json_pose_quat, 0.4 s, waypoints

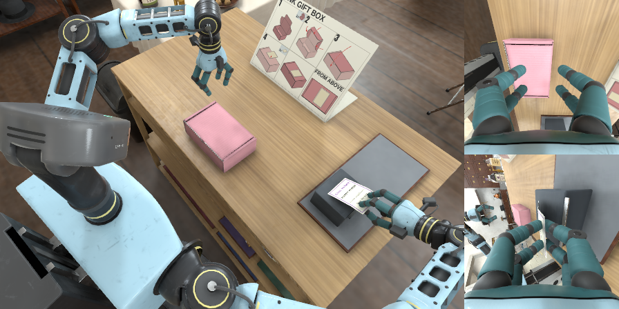R 517 -376 984, 15 85 -50, -9 -50 -86, 0, tips 18 -5 129, 19 6 131, -19 8 132, -19 -3 129. L 520 175 1058, 0 0 -100, 99 -16 0, 47, tips 19 32 131, 19 -31 131, -19 -32 131, -19 32 131. Base. Camera 54 -313 1715, 40 35 -85, 65 -76 -1
{"right": {"position": [0.517, -0.376, 0.984], "rotation": [0.496, -0.864, 0.074, -0.043], "gripper": 0.000, "thumb": [0.018, -0.005, 0.129], "index": [0.019, 0.006, 0.131], "middle": [-0.019, 0.008, 0.132], "ring": [-0.019, -0.003, 0.129]}, "left": {"position": [0.520, 0.175, 1.058], "rotation": [0.000, 0.761, 0.649, -0.003], "gripper": 0.047, "thumb": [0.019, 0.032, 0.131], "index": [0.019, -0.031, 0.131], "middle": [-0.019, -0.032, 0.131], "ring": [-0.019, 0.032, 0.131]}, "base": [0.000, 0.000, 0.000]}

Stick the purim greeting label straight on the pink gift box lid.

{"right": {"position": [0.515, -0.327, 1.032], "rotation": [0.488, -0.859, 0.139, -0.072], "thumb": [0.019, 0.003, 0.125], "index": [0.019, -0.012, 0.120], "middle": [-0.019, -0.014, 0.119], "ring": [-0.019, 0.010, 0.123]}, "left": {"position": [0.521, 0.175, 1.056], "gripper": 0.049, "thumb": [0.019, 0.033, 0.131], "index": [0.019, -0.033, 0.131], "middle": [-0.019, -0.033, 0.131], "ring": [-0.019, 0.034, 0.131]}, "base": [0.000, 0.000, 0.001]}
